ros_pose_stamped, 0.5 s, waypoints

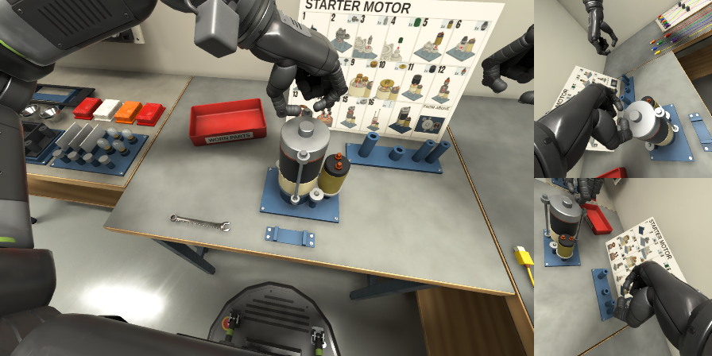R 460 -280 1062, 0 0 -100, 66 75 0, 8, tips 17 30 106, 18 64 108, 6 43 74, -10 41 66, -21 39 60. L 408 4 1044, 3 -12 -99, -31 94 -12, 8, tips 18 -30 106, 18 -63 108, 6 -43 74, -10 -41 66, -21 -39 60. Base. Camera 139 13 1267, 53 12 -84, 17 -98 -3
right_pose: {position: {x: 0.4604, y: -0.2805, z: 1.0622}, orientation: {x: -0.351, y: -0.936, z: 0.000, w: 0.000}}
right_gripper: {position: 0.0084}
right_thumb: {thumb_x: 0.0174, thumb_y: 0.0301, thumb_z: 0.1060}
right_index: {index_x: 0.0177, index_y: 0.0636, index_z: 0.1076}
right_middle: {middle_x: 0.0063, middle_y: 0.0434, middle_z: 0.0738}
right_ring: {ring_x: -0.0099, ring_y: 0.0406, ring_z: 0.0658}
right_little: {little_x: -0.0211, little_y: 0.0389, little_z: 0.0599}
left_pose: {position: {x: 0.4079, y: 0.0035, z: 1.0440}, orientation: {x: -0.157, y: 0.986, z: -0.060, w: 0.008}}
left_gripper: {position: 0.0080}
left_thumb: {thumb_x: 0.0178, thumb_y: -0.0303, thumb_z: 0.1059}
left_index: {index_x: 0.0177, index_y: -0.0632, index_z: 0.1075}
left_middle: {middle_x: 0.0062, middle_y: -0.0434, middle_z: 0.0743}
left_ring: {ring_x: -0.0096, ring_y: -0.0406, ring_z: 0.0665}
left_little: {little_x: -0.0215, little_y: -0.0392, little_z: 0.0598}
base: {forward: 0.0000, left: 0.0000, turn_left: 0.000}

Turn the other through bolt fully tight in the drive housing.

right_pose: {position: {x: 0.4606, y: -0.2806, z: 1.0619}, orientation: {x: -0.351, y: -0.936, z: 0.000, w: 0.000}}
right_gripper: {position: 0.0086}
right_index: {index_x: 0.0176, index_y: 0.0634, index_z: 0.1075}
right_middle: {middle_x: 0.0063, middle_y: 0.0435, middle_z: 0.0740}
right_ring: {ring_x: -0.0100, ring_y: 0.0407, ring_z: 0.0660}
right_little: {little_x: -0.0216, little_y: 0.0386, little_z: 0.0590}
left_pose: {position: {x: 0.4398, y: 0.0063, z: 1.0381}, orientation: {x: -0.430, y: 0.901, z: -0.053, w: 0.025}}
left_gripper: {position: 0.0082}
left_thumb: {thumb_x: 0.0177, thumb_y: -0.0302, thumb_z: 0.1060}
left_index: {index_x: 0.0174, index_y: -0.0635, index_z: 0.1073}
left_middle: {middle_x: 0.0061, middle_y: -0.0436, middle_z: 0.0746}
left_little: {little_x: -0.0213, little_y: -0.0392, little_z: 0.0599}
